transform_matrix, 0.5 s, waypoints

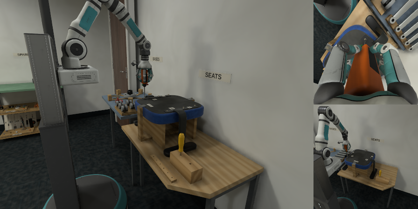R 530 75 398, -1 1 -100, 99 -16 -1, 39, tips 0 -29 146, 26 -7 145, 12 21 145, -20 22 145, -26 -9 145. Base. Camera -3 -1123 608, 45 84 -30, 88 -47 1
matrix: 0.165 0.986 -0.010 0.530 0.986 -0.165 0.012 0.075 0.010 -0.012 -1.000 0.398; gripper: 0.039; thumb: 0.000 -0.029 0.146; index: 0.026 -0.007 0.145; middle: 0.012 0.021 0.145; ring: -0.020 0.022 0.145; little: -0.026 -0.009 0.145
base: 0.000 0.000 0.000

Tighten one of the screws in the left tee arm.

matrix: 0.165 0.986 -0.012 0.528 0.986 -0.165 0.015 0.075 0.013 -0.015 -1.000 0.390; gripper: 0.024; thumb: 0.001 0.002 0.128; index: -0.012 0.004 0.116; middle: -0.009 -0.013 0.116; ring: 0.007 -0.009 0.117; little: 0.012 0.005 0.116
